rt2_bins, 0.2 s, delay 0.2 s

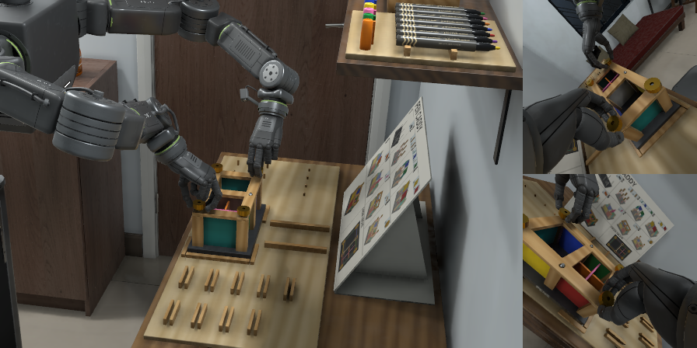R 442 -87 119, 0 0 -100, 100 4 0, 23, tips 12 22 104, 21 56 105, 5 59 106, -8 33 49, -18 34 44. L 536 93 121, 0 1 -100, 14 99 1, 26, tips 14 -20 104, 21 -59 105, 5 -59 105, -8 -34 48, -18 -33 44. Base. Camera 726 -1442 868, -11 89 -44, 99 14 4

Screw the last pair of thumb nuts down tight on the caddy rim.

0 128 128 128 128 128 188 165 128 128 128 128 128 128 128 128 128 128 128 128 128 128 129 128 128 128 128 129 183 156 128 128 128 128 128 128 128 128 128 128 127 130 128 129 130 128 128 128
